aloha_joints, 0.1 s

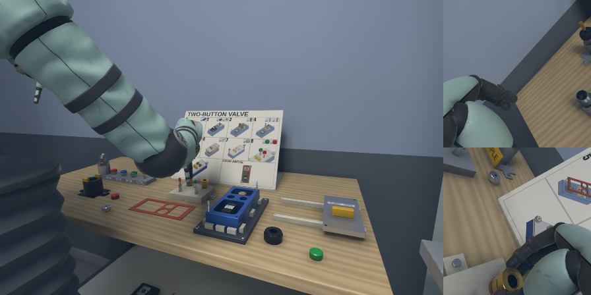R joints 30 22 -26 76 54 -66 13, 538 -150 47, 0 1 -100, 86 51 0, 25, tips 13 20 104, 18 57 105, 4 57 105. L joints 30 92 -22 122 93 -77 66, 429 362 328, 0 0 -100, -100 0 0, 81, tips 13 10 103, 18 -89 104, 3 -90 105. Torso joints 401. Base. Camera -129 -592 321, 89 41 -21, 41 -91 -3
[0.525, 1.602, -0.386, 2.122, 1.622, -1.343, 1.157, 1.00, 0.013, 0.010, 0.103, 0.018, -0.089, 0.104, 0.003, -0.090, 0.105, 0.527, 0.382, -0.448, 1.321, 0.938, -1.153, 0.221, 0.31, 0.013, 0.020, 0.104, 0.018, 0.057, 0.105, 0.004, 0.057, 0.105, 0.401, 0.000, 0.000, 0.000]

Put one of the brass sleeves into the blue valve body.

[0.525, 1.602, -0.386, 2.122, 1.622, -1.343, 1.157, 1.00, 0.013, 0.010, 0.103, 0.018, -0.089, 0.104, 0.003, -0.090, 0.105, 0.528, 0.382, -0.448, 1.321, 0.939, -1.152, 0.221, 0.25, 0.013, 0.019, 0.104, 0.018, 0.052, 0.105, 0.004, 0.052, 0.105, 0.401, 0.000, 0.000, 0.000]
